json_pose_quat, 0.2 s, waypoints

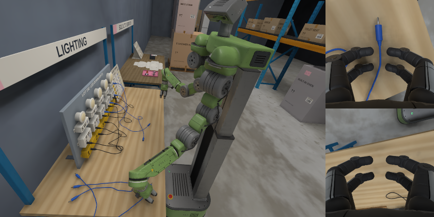R 272 -484 919, 0 0 -100, 18 98 0, 22, tips 18 -19 131, 18 19 131, -18 19 131, -18 -20 131. L 360 399 787, -14 -24 -96, -87 49 0, 22, tips 19 19 130, 18 -19 131, -18 -20 131, -18 20 131. Base. Camera 351 849 1636, -6 -84 -54, -100 0 10
{"right": {"position": [0.272, -0.484, 0.919], "rotation": [0.001, 0.090, 0.996, 0.001], "gripper": 0.022, "thumb": [0.018, -0.019, 0.131], "index": [0.018, 0.019, 0.131], "middle": [-0.018, 0.019, 0.131], "ring": [-0.018, -0.020, 0.131]}, "left": {"position": [0.360, 0.399, 0.787], "rotation": [0.123, 0.498, -0.855, 0.070], "gripper": 0.022, "thumb": [0.019, 0.019, 0.130], "index": [0.018, -0.019, 0.131], "middle": [-0.018, -0.020, 0.131], "ring": [-0.018, 0.020, 0.131]}, "base": [0.000, 0.000, 0.000]}

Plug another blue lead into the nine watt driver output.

{"right": {"position": [0.271, -0.484, 0.919], "thumb": [0.018, -0.020, 0.131], "middle": [-0.018, 0.020, 0.131], "ring": [-0.018, -0.019, 0.131]}, "left": {"position": [0.360, 0.399, 0.791], "rotation": [0.123, 0.504, -0.852, 0.071], "gripper": 0.023, "thumb": [0.019, 0.019, 0.131], "middle": [-0.018, -0.019, 0.131]}}
